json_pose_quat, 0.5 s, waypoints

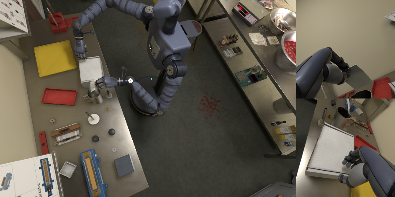R 577 -230 1020, -8 -2 -100, 44 90 -5, 28, tips 15 25 124, 21 68 125, 4 68 125, -13 69 121, -27 70 109. L 555 73 1103, 85 -22 -48, -49 1 -87, 0, tips 15 -41 123, 20 -50 125, 5 -52 125, -12 -45 120, -28 -49 109. Base. Camera 493 570 2062, -22 -27 -94, -92 36 11
{"right": {"position": [0.577, -0.230, 1.020], "rotation": [0.038, -0.225, -0.973, 0.019], "gripper": 0.028, "thumb": [0.015, 0.025, 0.124], "index": [0.021, 0.068, 0.125], "middle": [0.004, 0.068, 0.125], "ring": [-0.013, 0.069, 0.121], "little": [-0.027, 0.070, 0.109]}, "left": {"position": [0.555, 0.073, 1.103], "rotation": [0.290, -0.566, 0.647, -0.420], "gripper": 0.000, "thumb": [0.015, -0.041, 0.123], "index": [0.020, -0.050, 0.125], "middle": [0.005, -0.052, 0.125], "ring": [-0.012, -0.045, 0.120], "little": [-0.028, -0.049, 0.109]}, "base": [0.000, 0.000, 0.000]}

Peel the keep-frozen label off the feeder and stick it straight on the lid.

{"right": {"position": [0.577, -0.230, 1.019], "thumb": [0.015, 0.026, 0.124], "middle": [0.004, 0.067, 0.125], "little": [-0.027, 0.071, 0.109]}, "left": {"position": [0.553, -0.050, 1.083], "rotation": [0.354, -0.537, 0.623, -0.445], "thumb": [0.020, -0.057, 0.116], "index": [0.020, -0.038, 0.120], "middle": [0.004, -0.046, 0.122]}}
